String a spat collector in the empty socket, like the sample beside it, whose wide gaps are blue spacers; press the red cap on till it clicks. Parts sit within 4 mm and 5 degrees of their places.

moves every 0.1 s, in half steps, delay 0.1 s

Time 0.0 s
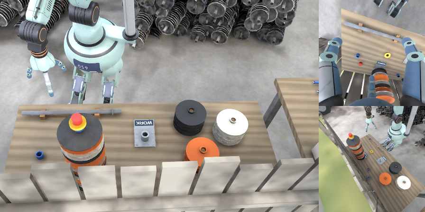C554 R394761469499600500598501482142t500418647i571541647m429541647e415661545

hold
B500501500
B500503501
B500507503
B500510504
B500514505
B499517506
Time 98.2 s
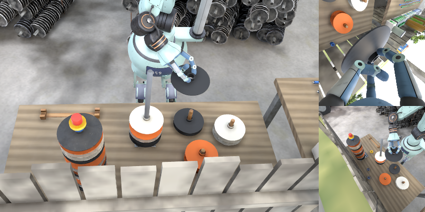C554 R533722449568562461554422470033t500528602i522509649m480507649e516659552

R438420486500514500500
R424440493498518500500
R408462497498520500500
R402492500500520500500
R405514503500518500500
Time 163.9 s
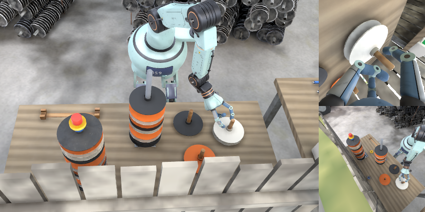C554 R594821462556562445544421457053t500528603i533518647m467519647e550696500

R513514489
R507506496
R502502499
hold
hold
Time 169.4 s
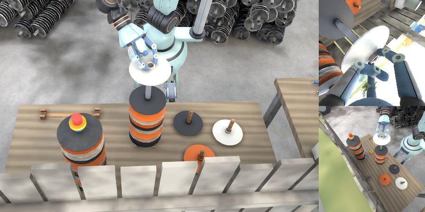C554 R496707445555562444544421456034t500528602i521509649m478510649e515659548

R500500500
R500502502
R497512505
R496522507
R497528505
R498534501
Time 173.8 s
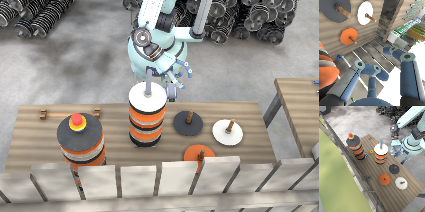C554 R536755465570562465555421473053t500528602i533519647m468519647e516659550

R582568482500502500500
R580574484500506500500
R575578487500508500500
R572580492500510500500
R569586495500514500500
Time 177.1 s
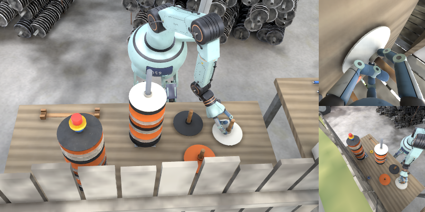C554 R598830459556561444543421457035t500528602i522511649m479511649e554705495

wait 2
R500474500
R500442500
R500422502
R500412502
R500410500
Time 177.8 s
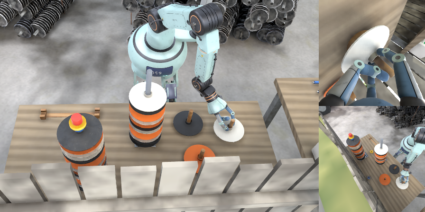C554 R598819459556561444543421457034t500528602i522509649m479509649e550695500

R498412500
R494428499
R489444495
R469446485
R446438475500498500500
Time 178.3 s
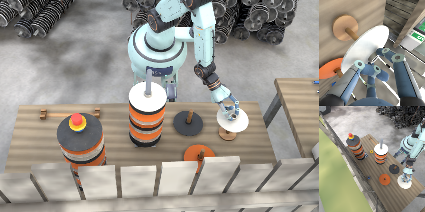C554 R596798459556561444543421457034t500528602i521508649m478509649e540678514

R431430470
R430426467
R432422468
R433420468500498500500
R435420469
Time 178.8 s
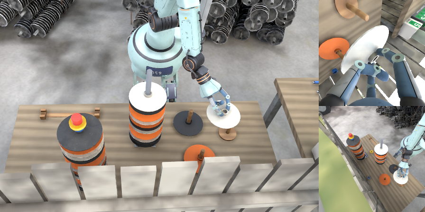C554 R579779451556561444544421457034t500528602i521508649m478509649e524667527

R439420471
R443420472502498500500
R442416474
R442414476
R442412476
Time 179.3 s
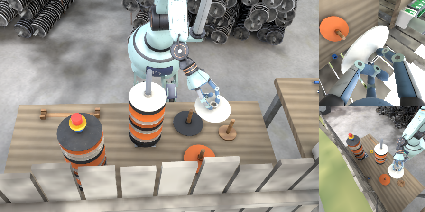C554 R561756443557561445545421458034t500528602i521508649m478509649e516661542

R441412478
R441410480
R442410483
R440410484
R437412487
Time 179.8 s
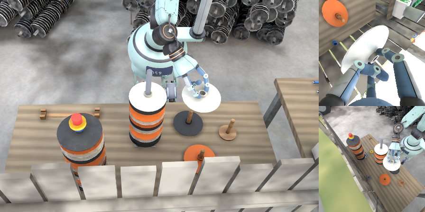C554 R545731437557562445545421458034t500528602i521508649m478509649e516659552

R434414493
R428420500
R421428506
R410442514
R404464523
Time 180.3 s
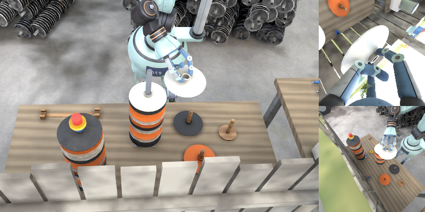C554 R525708437556562445545421457034t500528602i521508649m478509649e517659553

R401490530500502500500
R404508533
R424516526
R449518517
R471514510
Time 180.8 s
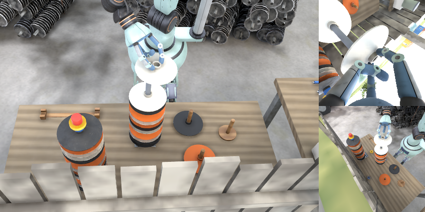C554 R500705445556562445544422457034t500528602i521508649m478509649e516659550

R486508505
hold
hold
hold
R498510500
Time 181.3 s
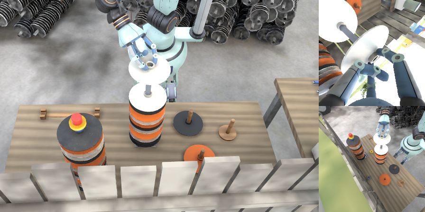C554 R496707446556562445544422456034t500528602i521508649m478509649e515659548

R498522501
R498528501
R500530500
R500542500
R502558500
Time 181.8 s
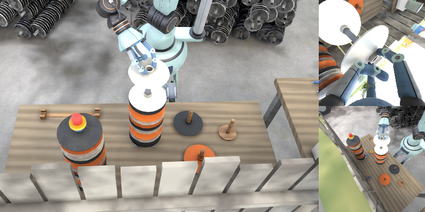C554 R496714446556562445545422457034t500528602i521508649m478509649e514660548

R502576500
R502588500500502500500
R500586500
R500580500500500500500
R500556500
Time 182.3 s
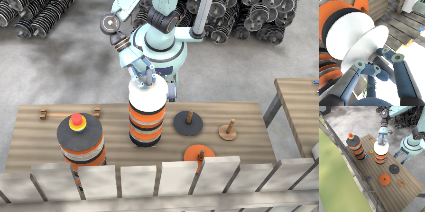C554 R496736446556562445544421457034t500528602i521508649m478509649e511661543

R500534500
R500514502
R500504500
R500500500
hold
Ri509505500m491505500
Ri507504500m492505500
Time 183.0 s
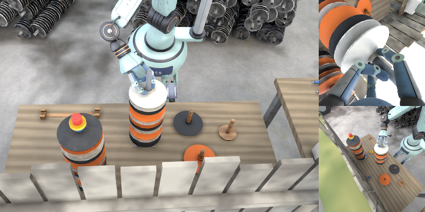C554 R496742446556562445544421457034t500528602i521508649m478509649e509662540

Ri507504499m492505500
Ri507505499m492506499
Ri506506499m495505499
Ri504505499m498504499
Rm500502499
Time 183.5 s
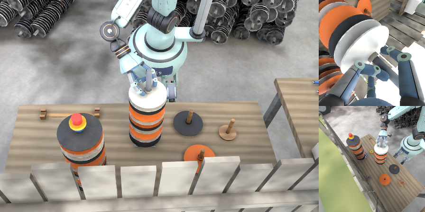C554 R496742446556562445544422457050t500528602i531515648m467517648e509662540

Ri500502499
hold
hold
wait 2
R481488520
R462478540
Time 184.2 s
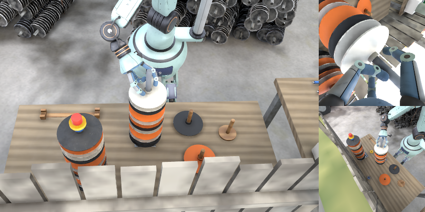C554 R495742447556562445544422457053t500528603i532519647m467518647e509662540

R460474558500498500500
R472476567500494500500m500500499
R504484563500486500500
R539494552500478500500
R575502532500474500500
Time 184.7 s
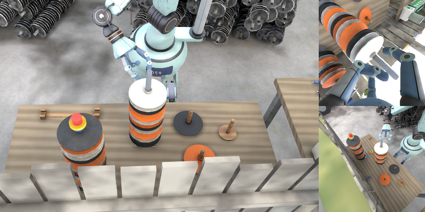C554 R491736463559562449547421460053t500528602i532519647m468518646e512660546

R598506512500474500500
R606508496500480498500
R605510481500486498500
R603516471
R599520461500502500500
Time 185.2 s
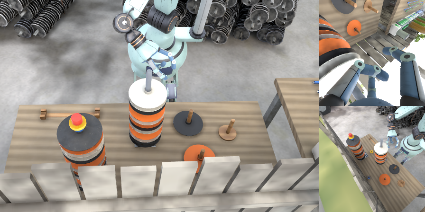C554 R517739463568562460554421469053t500528602i532519647m468518646e517659551

R595530454502512500500
R590538449500520500500
R582550447500526500500
R574558447500532500500
R562564453498536500500
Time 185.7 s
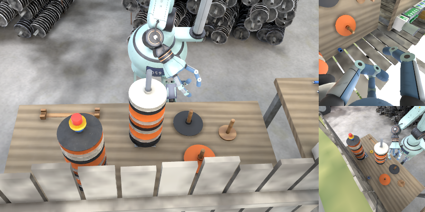C554 R542749449561562450548421461053t500528602i532519647m467518646e516659551

R550566460498536500500
R535562471500532500500
R526554477500526500500
R519548480500524500500
R516546483500522500500
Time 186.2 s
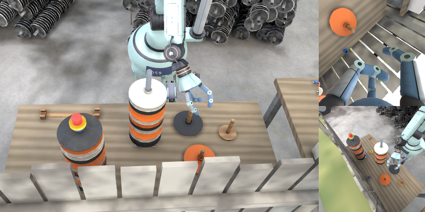C554 R553765440545561435535421450053t500528602i532519647m467518646e517662540

R515544487500520500500
R515546487500520500500
R513548487500522502500
R513554487500524502500
R516566485500528500500
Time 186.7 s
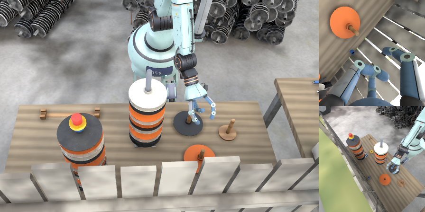C554 R557778436532562428525421444053t500528602i532519647m467518646e521666528

R518578484500530500500
R518590484500534500500
R518598486500538502500
R517606488500538502500
R515608489500538500500
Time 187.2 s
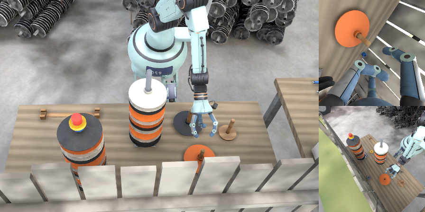C554 R562802432508562422507421439053t500528602i532519647m467518646e536680509

R513602489500534500500
R511596488500530500500
R504572482498522500500
R499546477498512500500
R496528474500504500500
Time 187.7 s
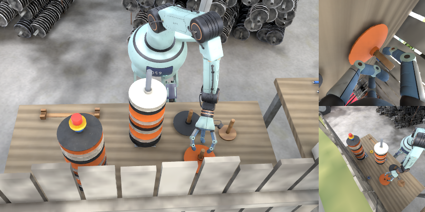C554 R564826427487561422490421439053t500528603i532519647m467518646e553704495

R496520474
R498514481
R500508490
hold
R498500500
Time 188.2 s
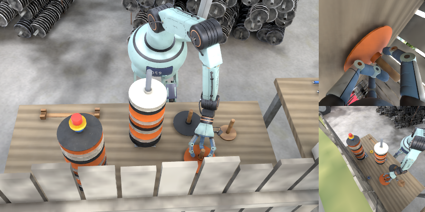C554 R563831422487561422490421439053t500528602i532519647m467518646e553710492

hold
hold
Ri491495500m509495501
Ri494496502m506497502
Ri494496502m506497502
Ri493495501m507496501
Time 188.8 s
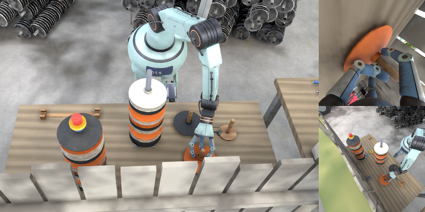C554 R563830422487561422490421439045t500528602i527516648m472516647e553710492

Ri491495499m509495500
Ri489494498m510494499
Ri489494497m509495498
Rm512493496
Rm512494496
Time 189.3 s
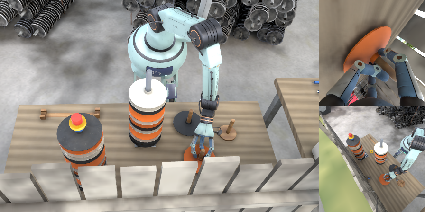C554 R563830422487561422490421440035t500528602i523512649m480511649e553709492

Ri489496497m511495496
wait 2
R500474502
R500444500
R500424500
R500418502
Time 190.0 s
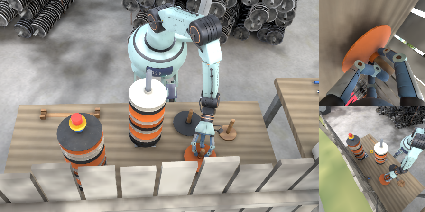C554 R563824422487561422490421439034t500528602i524510650m481508649e551704494

R500418502
R498422501
R490440508500490500500
R480456514500476500500
R467452517500468500500
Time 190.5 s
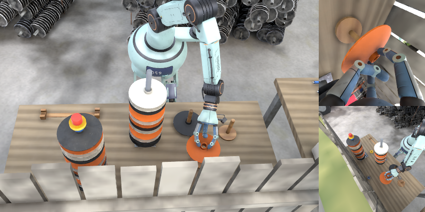C554 R562804423489561422492421439034t500528602i524510650m481507648e544688504

R463436518500466500500
R463418516500464498500
R464408512500466498500
R467410509500470500500
R474416504500474500500
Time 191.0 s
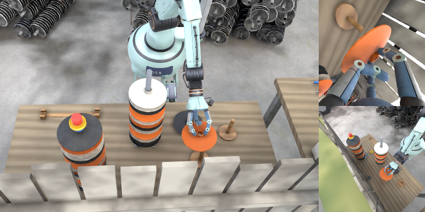C554 R553785428514561422511421440034t500528602i523510650m481507648e527672518

R479428501500480500500
R484438500500484500500
R488448499500486500500
R488452499500488500500
R490456500500490500500
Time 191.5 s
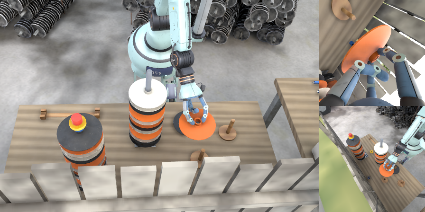C554 R548766429528561426522421443034t500528602i523510650m481507648e518664533

R490458500500490498500
R490456500502490499500
R488454499502490500500
R484448500500490500500
R482440500500488500500
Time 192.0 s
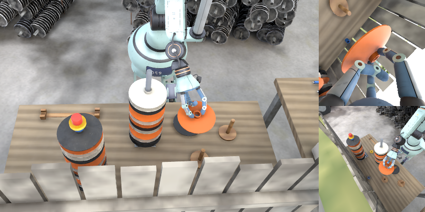C554 R544753428534562429527421444033t500528603i523510650m481507648e516661541

R475424500500486500500
R469412501502484500500
R463406502502484500500
R458406503500486500500
R454406506500486500500
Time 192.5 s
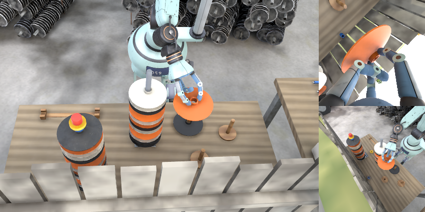C554 R537731429543562434534421448034t500528602i523510650m481507648e515659550

R449408509500486500500
R440416513500488500500
R430426519500488500500
R419444528498490500500
R413466537498492500500
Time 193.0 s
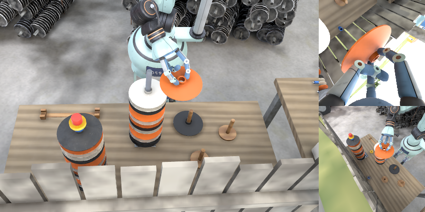C554 R521707433551562440540422453034t500528602i523510650m481507648e516659552

R411490545500494500500
R413512548500494500500
R434520538499494498500
R457518525499494498500
R476514513500496500500
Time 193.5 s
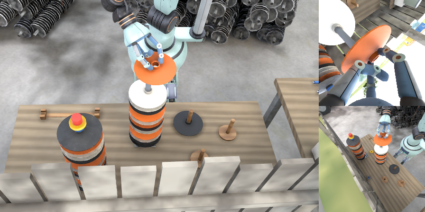C554 R499705445555562443543421456034t500528602i523510650m481507648e516659550

R488508506
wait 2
R500500500
hold
R500502500
R499512498
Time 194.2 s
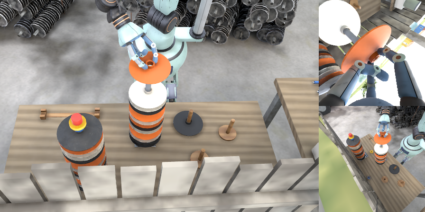C554 R496707447556562444544421456034t500528602i523510650m481507648e515659549

R495524495
R495530497
R498534500
R502552500
R504572501
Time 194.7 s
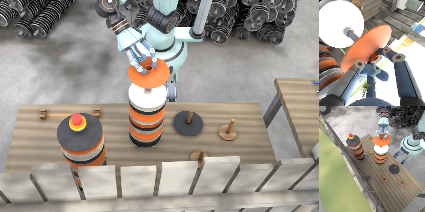C554 R495713446556562444544421456033t500528602i523510650m481507648e514660547

R504586501
R502586500
R502568500
R500542500
R500520502
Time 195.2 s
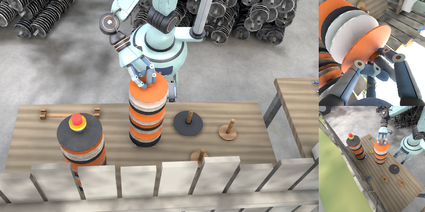C554 R496734446556562444544421456034t500528602i523510650m481507648e511661543

hold
hold
hold
Ri509505500m492505500
Rm493504499
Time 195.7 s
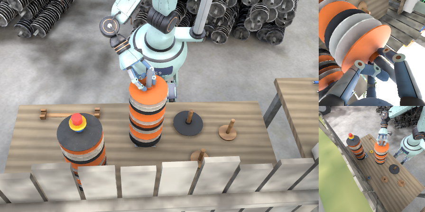C554 R495737446556562444544421456034t500528602i524510650m481508648e510661542

Ri509505500
Ri507505499m493505499
Ri502504498m493506500
Rm494506500
Ri499501498
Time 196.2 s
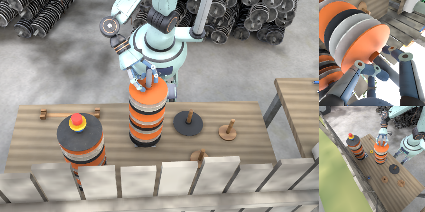C554 R495737446556562445544421456051t500528602i533518648m470515647e510661542

Rm498502499
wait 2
Ri500501500m500501500
hold
R497498503
R479488520
R461478542
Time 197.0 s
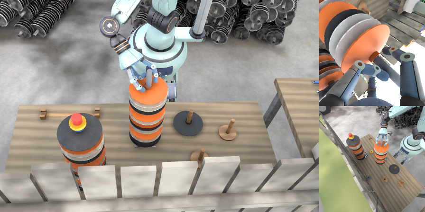C554 R495737446556562445544421456053t500528602i532519647m468519647e510661542

R452476567500496500500
R451482585500492500500
R470502596500488500500
R491524599500484500500
R514548590500482500500
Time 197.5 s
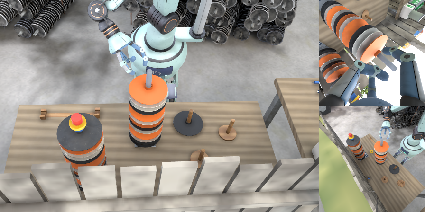C554 R485733466558562447546421459053t500528602i532519647m468519647e512660546

R531566577500480500500
R542578557502478500500
R550590542502478500500
R554594525502482500500
R555594513502484500500
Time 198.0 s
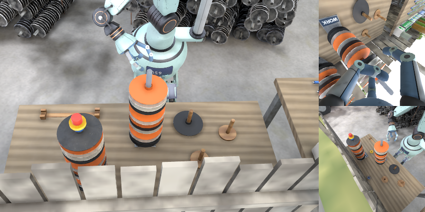C554 R493751485567562458553421468053t500528602i532519647m468519647e511660546

R555594501500486500500
R553596492500488500500
R553594486502492500500
R554594482501494502500
R553592477500496502500
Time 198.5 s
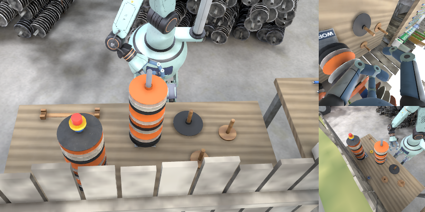C554 R509778484572561467556421474053t500528602i532519647m468519647e500665532

R553590475
R555590476
R557590474
R559588475
R561586477500504502500
